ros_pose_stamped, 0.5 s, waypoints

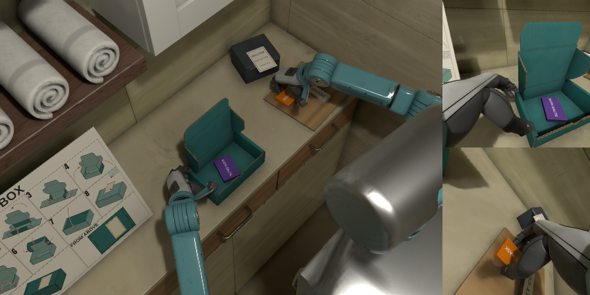R 554 -379 886, 0 -14 -99, 100 5 0, 48, tips 15 11 125, 21 74 126, 5 75 126. L 513 30 930, 0 -63 -78, -100 -4 3, 70, tips 17 -4 124, 23 -88 125, 4 -90 125. Base. Camera 30 366 2010, 40 -35 -84, -71 -71 -4
right_pose: {position: {x: 0.5542, y: -0.3786, z: 0.8864}, orientation: {x: 0.689, y: 0.721, z: -0.048, w: 0.048}}
right_gripper: {position: 0.0485}
right_thumb: {thumb_x: 0.0151, thumb_y: 0.0113, thumb_z: 0.1246}
right_index: {index_x: 0.0208, index_y: 0.0742, index_z: 0.1257}
right_middle: {middle_x: 0.0045, middle_y: 0.0752, middle_z: 0.1259}
left_pose: {position: {x: 0.5130, y: 0.0299, z: 0.9295}, orientation: {x: 0.684, y: -0.650, z: 0.229, w: 0.241}}
left_gripper: {position: 0.0703}
left_thumb: {thumb_x: 0.0170, thumb_y: -0.0037, thumb_z: 0.1241}
left_index: {index_x: 0.0234, index_y: -0.0880, index_z: 0.1253}
left_middle: {middle_x: 0.0038, middle_y: -0.0900, middle_z: 0.1253}
base: {forward: 0.0000, left: 0.0000, turn_left: 0.000}

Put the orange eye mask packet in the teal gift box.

right_pose: {position: {x: 0.5233, y: -0.3426, z: 0.9398}, orientation: {x: 0.579, y: 0.812, z: -0.040, w: 0.058}}
right_gripper: {position: 0.0303}
right_thumb: {thumb_x: 0.0160, thumb_y: 0.0239, thumb_z: 0.1235}
right_index: {index_x: 0.0210, index_y: 0.0671, index_z: 0.1242}
right_middle: {middle_x: 0.0045, middle_y: 0.0708, middle_z: 0.1247}
left_pose: {position: {x: 0.5095, y: 0.0274, z: 0.9152}, orientation: {x: 0.687, y: -0.650, z: 0.217, w: 0.240}}
left_gripper: {position: 0.0693}
left_thumb: {thumb_x: 0.0150, thumb_y: -0.0052, thumb_z: 0.1243}
left_index: {index_x: 0.0206, index_y: -0.0898, index_z: 0.1253}
left_middle: {middle_x: 0.0038, middle_y: -0.0902, middle_z: 0.1253}
base: {forward: -0.0004, left: -0.0008, turn_left: 0.000}
